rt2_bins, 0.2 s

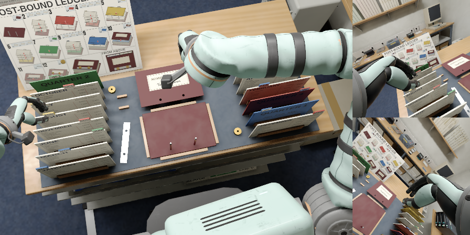R 404 -15 462, 0 0 -100, 100 0 0, 13, tips 13 27 105, 18 52 105, 3 52 105. L 416 349 303, 7 -44 -90, -100 -3 -6, 13, tips 13 -27 105, 18 -52 105, 4 -52 105. Base. Camera 57 90 1132, 32 -8 -95, -21 -98 1

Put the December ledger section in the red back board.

0 128 128 128 128 128 128 214 128 128 128 128 128 128 128 128 128 139 124 93 102 122 133 213 128 128 128 128 128 128 128 128 128 128 128 128
